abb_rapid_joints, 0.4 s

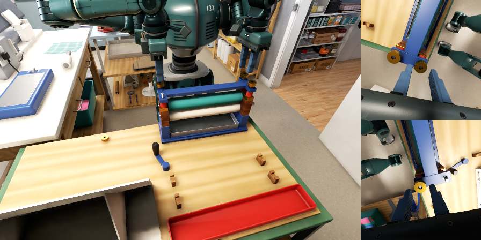R joints 117 52 -96 118 -68 95 -20, 373 -194 251, 0 0 -100, 100 -7 0, 33. L joints 129 32 -112 110 121 -80 166, 387 105 248, 0 0 -100, -99 -11 0, 33. Torso joints 406. Base. Camera 934 -265 548, -73 18 -66, 25 97 -1
T_ROB_R: MoveAbsJ [116.8,51.7,-96.1,117.7,-68.3,95.4,-19.7], vmax, fine, tool0;
T_ROB_R: g_MoveTo 33.0;
T_ROB_L: MoveAbsJ [129.1,31.9,-112.0,110.5,121.0,-80.2,165.7], vmax, fine, tool0;
T_ROB_L: g_MoveTo 33.0;
Set_torso [405.9];
Set_base [0.0,0.0,0.0];

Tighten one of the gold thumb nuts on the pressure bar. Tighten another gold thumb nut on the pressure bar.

T_ROB_R: MoveAbsJ [113.4,51.8,-92.2,118.0,-69.5,97.6,-61.1], vmax, fine, tool0;
